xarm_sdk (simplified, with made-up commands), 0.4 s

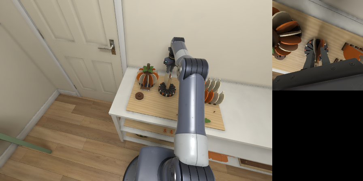R 717 70 985, 0 0 -100, 60 -80 0, 20. Base. Camera 16 171 1588, 60 14 -79, 22 -97 0
arm.set_servo_cartesian([716.8, 69.8, 985.4, 179.9, 0.2, 36.8])
arm.set_gripper_position(158)
base.move(0.0, 0.0, 0.0)

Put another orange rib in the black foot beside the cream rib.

arm.set_servo_cartesian([711.8, 23.7, 987.5, 179.7, 0.5, 74.3])
